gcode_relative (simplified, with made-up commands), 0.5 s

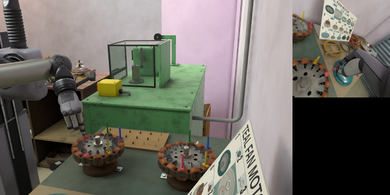R 449 -380 155, 19 2 -98, 38 -92 6, 0, tips 12 31 104, 14 45 106, 5 37 61, -8 34 54. Base. Camera 712 -982 449, -13 94 -31, 99 13 -3

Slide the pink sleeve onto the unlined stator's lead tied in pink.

G91 G1 X0.5 Y0.0 Z-12.0
